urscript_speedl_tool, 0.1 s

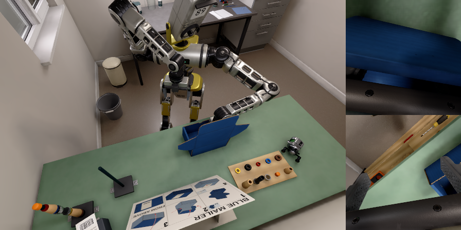R -1 624 570, 0 100 0, 98 0 -19, 110. L 208 808 429, 0 100 0, 29 0 -96, 84. Base. Camera 828, -3 81 58, 100 3 0

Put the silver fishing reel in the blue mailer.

speedl(in_tool([0.000, 0.000, 0.000, 0.00, 0.00, 0.00]), a=5) # right
rq_move(0) # right
speedl(in_tool([0.000, 0.000, -0.054, 0.00, 0.00, 0.00]), a=5) # left
rq_move(61) # left
set_base([0.000, 0.000, 0.00])
